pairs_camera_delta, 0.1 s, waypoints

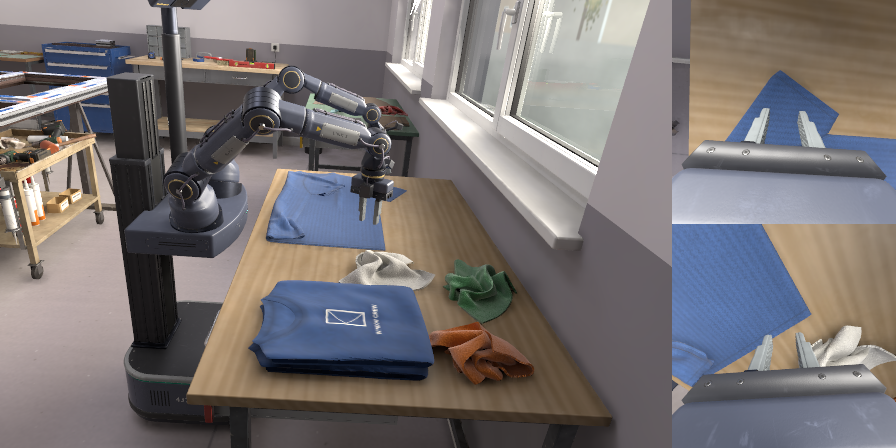R 96 -17 1336, -5 91 42, 87 25 -43, 33. L 199 -214 1796, 31 87 39, -1 41 -91, 40. Base. Camera 1421, 7 -91 -41

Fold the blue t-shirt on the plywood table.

R: position x=+23 y=+34 z=+17 rotation rx=+1.5 ry=-18.9 rz=-5.6 grip=-3 | L: position x=+32 y=+34 z=+15 rotation rx=+0.2 ry=-0.7 rz=+1.6 | base forward=+0 left=+0 turn_left=+0.0
